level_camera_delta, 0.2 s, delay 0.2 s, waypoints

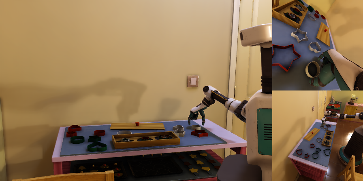R 400 484 1660, 0 100 0, -99 0 16, 48, tips 15 3 124, 15 90 125, 6 43 74, -10 40 66, -22 39 60. Base. Camera 532, 0 16 99, 100 0 0

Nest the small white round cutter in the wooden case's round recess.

R501518501500500500501t500500500i500499500m500500500r500500500l501500499 B500500500
